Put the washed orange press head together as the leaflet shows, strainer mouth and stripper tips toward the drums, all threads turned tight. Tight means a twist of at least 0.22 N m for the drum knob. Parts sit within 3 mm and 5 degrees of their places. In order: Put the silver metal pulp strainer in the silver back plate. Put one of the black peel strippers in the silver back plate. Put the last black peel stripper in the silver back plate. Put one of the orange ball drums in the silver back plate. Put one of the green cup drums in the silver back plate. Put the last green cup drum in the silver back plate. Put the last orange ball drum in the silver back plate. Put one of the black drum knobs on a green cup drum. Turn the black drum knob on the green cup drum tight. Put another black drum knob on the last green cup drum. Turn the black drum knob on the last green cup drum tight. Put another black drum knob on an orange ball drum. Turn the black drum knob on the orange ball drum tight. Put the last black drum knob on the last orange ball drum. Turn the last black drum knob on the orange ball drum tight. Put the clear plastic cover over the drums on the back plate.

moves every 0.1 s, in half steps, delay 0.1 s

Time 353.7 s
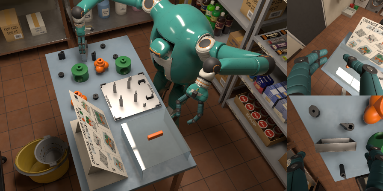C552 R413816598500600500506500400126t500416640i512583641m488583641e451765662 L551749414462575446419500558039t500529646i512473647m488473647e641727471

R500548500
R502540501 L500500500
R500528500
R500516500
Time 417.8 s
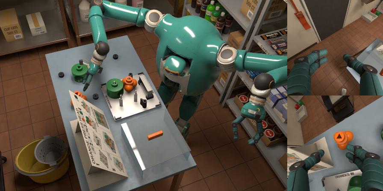C552 R430804502457582461495540591055t500463646i512536647m488535646e444747598 L608749391478575438406500534039t500529646i512473647m488473647e680727470

hold
hold
hold
hold
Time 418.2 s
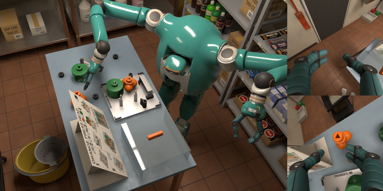C552 R431804503457582461495541591055t500463646i512536647m488535646e445747599 L608749391477575438406500534039t500529646i512473647m488473647e680727470

hold
hold
hold
R490496522505500495500
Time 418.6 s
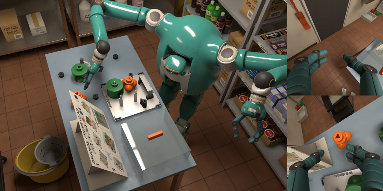C552 R431803503457582461495541591055t500463646i512536647m488535646e445747599 L608749392477575438406500534039t500529646i512473647m488473647e680727470

R479494548510500492500
R472496569513502491500
R466500582515502489500
R462500589518502488500
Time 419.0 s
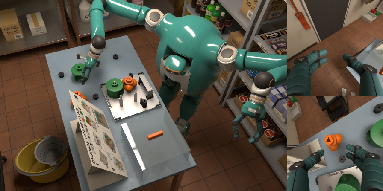C552 R426803514461586468498534594055t500463646i512536647m488535646e447744605 L608749392477575438406500534039t500529646i512473647m488473647e680727470

R464500590520502489500
R464502590521502485500
R463504585522500481500
R466508574521500476500
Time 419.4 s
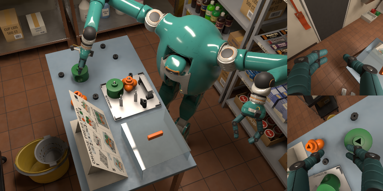C552 R418803534470594481502521598055t500463646i512536647m488535646e452739617 L608749391477575438406500534039t500529646i512473647m488473647e680727470

R472510559519500474500
R478514544520502472500
R484518531517502474500
R489518518512500478500
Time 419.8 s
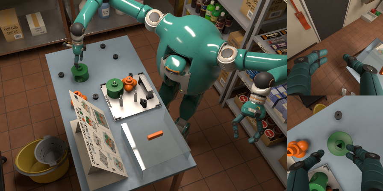C552 R413806546490599494505506600055t500463646i512536647m488535646e452740617 L608749392477575438406500534039t500529646i512473647m488473647e680727470

R496514509508500484500
R499508502504500491500
hold
hold
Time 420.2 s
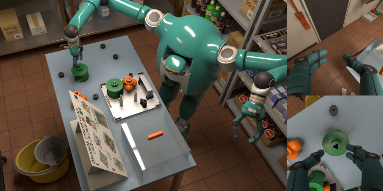C552 R413808548500600499505501600055t500463646i512536647m488535646e450743613 L608749391477575438406500534039t500529646i512473647m488473647e680727470

hold
hold
R500498500
R499496502
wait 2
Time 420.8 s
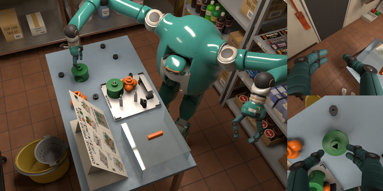C552 R413808548500600499505501600055t500463646i512536647m488535646e450742613 L608749391477575438406500534039t500529646i512473647m488473647e680727470

hold
R499526498502500501500
R498550499
R498556499
R500544500
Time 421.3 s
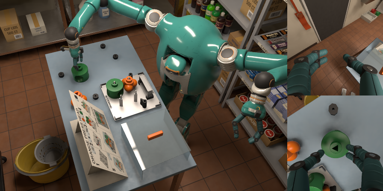C552 R412813548500600500505500600055t500463646i512536647m488535646e449744612 L608749391477575438406500534039t500529646i512473647m488473647e680727470

R500524500e498498493
R500508500500500500500e499496496
hold
hold
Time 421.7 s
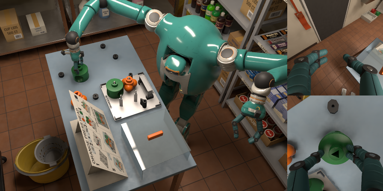C552 R412819548500600500505500600055t500463646i512536647m488535646e448745611 L608749391477575438406500534039t500529646i512473647m488473647e680727470

R499500502t500504500i500495500m500496500
Rt500512500i500488500m500488500
Rt500512500i500488500
Rt500505500i500497500m500497500
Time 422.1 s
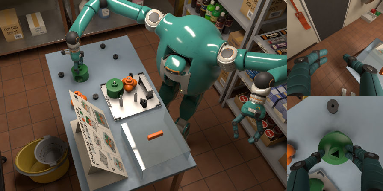C552 R412819548500600500505500600048t500467646i512532647m488532646e449745611 L608749391477575438406500534039t500529646i512473647m488473647e680727470

Rt500508498i500493498m500494499
Rt500515495i500488496m500488497
R501496498
R502482499498498506500t500514495i500489497m500488497
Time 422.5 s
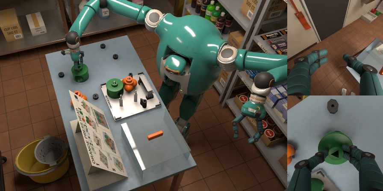C552 R412819548500600500505500600031t500476645i512523646m488525646e449745611 L608749391477575438406500534039t500529646i512473647m488473647e680727470

R507464496495496513500t500516494i500488496m500487496
R518458488490494522500t500518493i500486496m500485495
R528460480488492530500t500520492i500484495m500483495
R536464474488490532500t500522491i500483495m500481494
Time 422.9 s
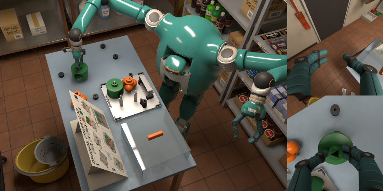C552 R414814547490599497502504600029t500477645i512522646m488524646e451742615 L608749392477575438406500534039t500529646i512473647m488473647e680727470

R541466469486486531500t500525489i500481493m500480493
R546464465486482531500t500524490i500482494
R552460458486480529500t500523490i500483494m500481494
R563456448490474522500t500522491m500482494
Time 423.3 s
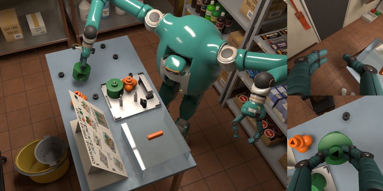C552 R422806540468593485490512599029t500477644i512522646m488524646e455738621 L608749391477575438406500534039t500529646i512473647m488473647e680727470

R571452440496470514500
R574452437500466506500
R577452435504464501500
R577452435506464500500e476498440
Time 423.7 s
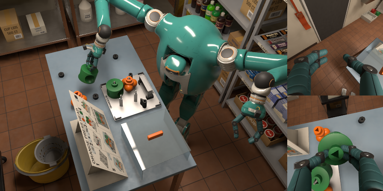C552 R437796528461588473467514593029t500477645i512522646m488524646e453737617 L608749391477575438406500534039t500529646i512473647m488473647e680727470

R577454435507464498500
R577456433507464496500t500521492i500484495
R578460431510464492500
R575464433515466491500
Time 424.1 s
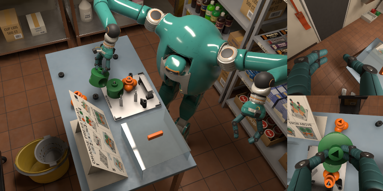C552 R454786513471590469443510582029t500477645i512522646m488524646e448737602 L608749392478575438406500534039t500529646i512473647m488473647e680727470

R574470432518468488500
R568480437521474485500m500483495e502492391
R562492444525478484500
R549512455529482485500t500520492
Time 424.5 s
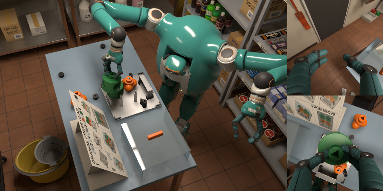C552 R470780499486596476427506568029t500477645i512522646m488524646e446737579 L608749391478575438406500534039t500529646i512473647m488473647e680727470

R536526466528486487500i500485495
R520532480524492488500
R508528492519494491500
R502516499
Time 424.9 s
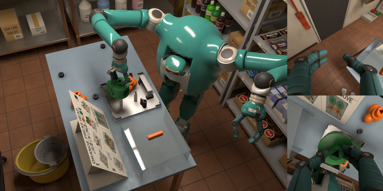C552 R479785492498600495420501560029t500477645i512522646m488524646e448739561 L608749391478575438406500534039t500529646i512473647m488473647e680727470

R500504500502500499500
R500498500500500500500
hold
hold
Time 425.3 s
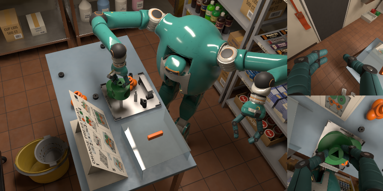C552 R479787492500600500419501559029t500477645i512522646m488524646e449740559 L608749392477575438406500534039t500529646i512473647m488473647e680727470

R501502498501500502500
R501506496501502502500
R502508494501502502500
R502508494501502502500
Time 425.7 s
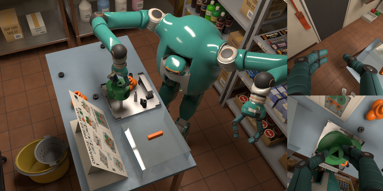C552 R479788491499600500419499559029t500477645i512522646m488524646e449741558 L608749391477575438406500534039t500529646i512473647m488473647e680727470

R501508496501502502500
R501510498501502502500
R500510500
R502510501
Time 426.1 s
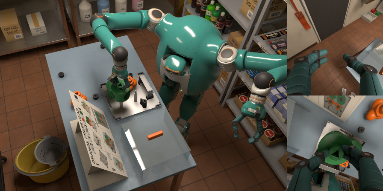C552 R479790490498600502420497560029t500477645i512522646m488524646e449741556 L608749391477575438406500534039t500529646i512473647m488473647e680727470

R500508500
R500510500
R500510500
R502510501
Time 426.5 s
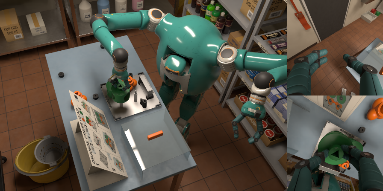C552 R479792490497600502420497561029t500477645i512522646m488524646e449743556 L608749391477575438406500534039t500529646i512473647m488473647e680727470

R500508500
R500510500
R500510500
R500510500t500519493
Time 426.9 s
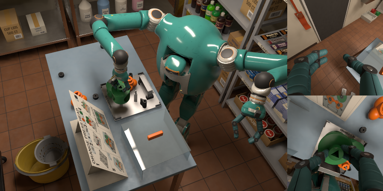C552 R479795490497600502420497561029t500477645i512522646m488524646e449744556 L608749391477575438406500534039t500529646i512473647m488473647e680727470

R500508500
R500508500
R499510502
R499510502
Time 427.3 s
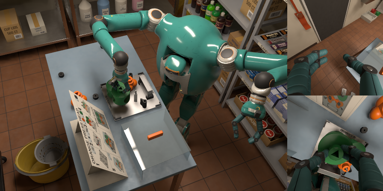C552 R479797490497600502420497561029t500477645i512522646m488524646e449745556 L608749391477575438406500534039t500529646i512473647m488473647e680727470

R500510500
R500508500
R500504500
hold
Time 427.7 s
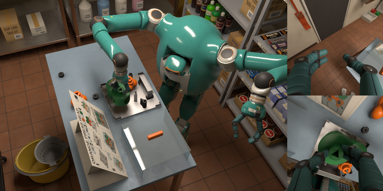C552 R479800490497600502420497561029t500477645i512522646m488524646e449746556 L608749391477575438406500534039t500529646i512473647m488473647e680727470

hold
R502518501
R502538501
R500550500
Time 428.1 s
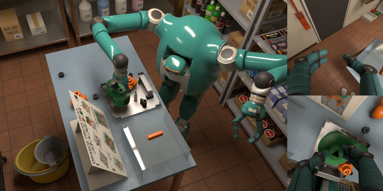C552 R479803490497600502421497561029t500477645i512522646m488524646e448747557 L608749391477575438406500534039t500529646i512473647m488473647e680727470

R500548500
R502544501
R502536501
R502526501
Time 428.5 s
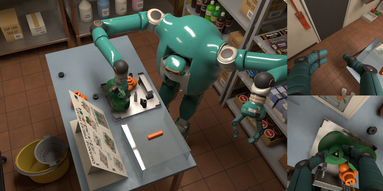C552 R479813490497600502421497561029t500477645i512522646m488524646e448753556 L608749391477575438406500534039t500529646i512473647m488473647e680727470

R502516499
R501506498
hold
hold
R501504498t500509498i500492498m500491498
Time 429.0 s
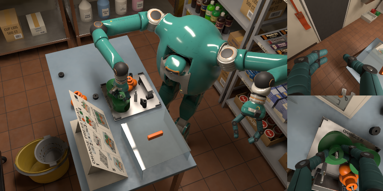C552 R479816490497600502421497561029t500478645i512522646m488524646e448754556 L608749392477575438406500534039t500529646i512473647m488473647e680727470

R502506499t500499500i500499500m500499500
Rt500498500i500501500m500501500
R500504500t500497500i500502500m500502500
R500502500t500496501i500503500m500503500
R500496500t500490501i500508500m500507500
R500476500498500501500t500485501i500512500m500511500
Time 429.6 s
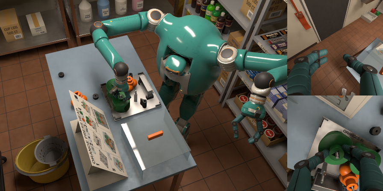C552 R479816490497600502420497561034t500476644i512526647m488528647e448755556 L608749391477575438406500534039t500529646i512473647m488473647e679727470

R498456501493500502500t500487501i500509500m500507500e499470512
R493448502482500506500t500494500i500505500
R488452505472500511500t500499500i500501500
R475456508467500514500
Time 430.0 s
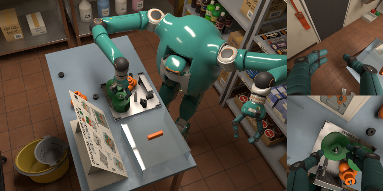C552 R478808490495600495420499561057t500462646i512536647m488536647e447750560 L608749391477575438406500534039t500529646i512473647m488473647e680727470

R457460507467500516500
R433472509470500519500
R416482511476500521500
R402494512485500519500
